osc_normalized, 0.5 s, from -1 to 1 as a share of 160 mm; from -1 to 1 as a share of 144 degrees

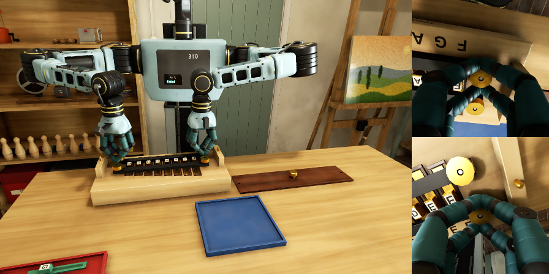R 395 -191 80, 0 0 -100, -20 -98 0, 0, tips 20 -3 129, 19 4 130, -19 2 130, -19 -4 130. L 357 62 80, 0 0 -100, -30 95 0, 0, tips 19 5 129, 19 -6 130, -19 -5 130, -19 6 130. Base. Camera 1083 46 442, -92 4 -40, 4 100 1

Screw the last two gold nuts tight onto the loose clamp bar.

[0.000, -0.001, 0.013, 0.001, 0.002, 0.094, 1.00, -0.003, -0.127, 0.055, 0.000, 0.168, 0.086, 0.000, 0.175, 0.088, 0.000, -0.174, 0.085, 0.001, 0.005, 0.012, 0.000, 0.001, 0.092, 1.00, -0.005, 0.101, 0.033, 0.000, -0.136, 0.052, 0.000, -0.125, 0.050, 0.000, 0.138, 0.051, 0.000, 0.000, 0.000]
